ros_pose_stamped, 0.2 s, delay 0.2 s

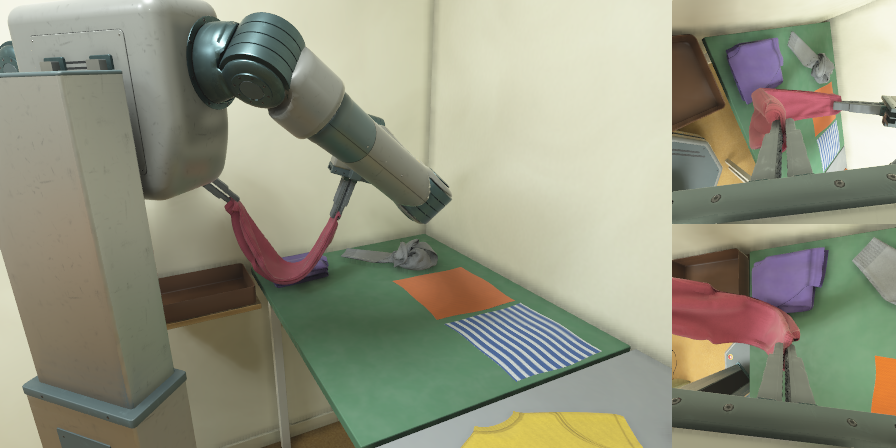R 585 -144 1017, -9 36 -93, 56 -75 -35, 5. L 459 111 1074, 40 -58 -71, 41 -58 71, 7. Base. Camera -560 -602 1414, 88 35 -33, 36 -93 -3
right_pose: {position: {x: 0.5848, y: -0.1445, z: 1.0167}, orientation: {x: -0.936, y: -0.298, z: -0.011, w: 0.190}}
right_gripper: {position: 0.0046}
left_pose: {position: {x: 0.4587, y: 0.1109, z: 1.0741}, orientation: {x: 0.881, y: 0.279, z: 0.113, w: 0.365}}
left_gripper: {position: 0.0072}
base: {forward: 0.0000, left: 0.0000, turn_left: 0.000}

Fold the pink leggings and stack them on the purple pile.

right_pose: {position: {x: 0.6060, y: -0.1362, z: 1.0167}, orientation: {x: -0.933, y: -0.310, z: -0.003, w: 0.182}}
right_gripper: {position: 0.0067}
left_pose: {position: {x: 0.4717, y: 0.1168, z: 1.0734}, orientation: {x: 0.877, y: 0.291, z: 0.118, w: 0.363}}
left_gripper: {position: 0.0079}
